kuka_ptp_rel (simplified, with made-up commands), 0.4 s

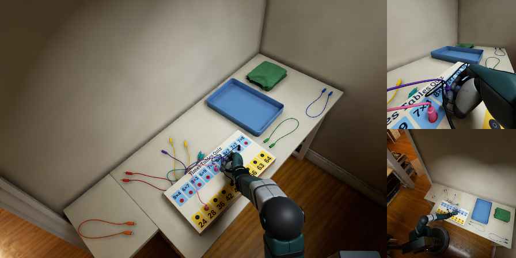R joints 80 25 123 -23 55, 200 -569 63, 57 -37 -74, -51 -86 3, 1, tips 20 35 106, 19 57 108, 7 45 63. Torso joints 486. Base. Camera 248 27 1098, 8 -61 -79, -100 -3 -8

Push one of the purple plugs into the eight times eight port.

PTP_REL {A1 -0.15, A2 0.33, A3 0.18, A4 -0.53, A5 0.07}
GRIP(0.0)
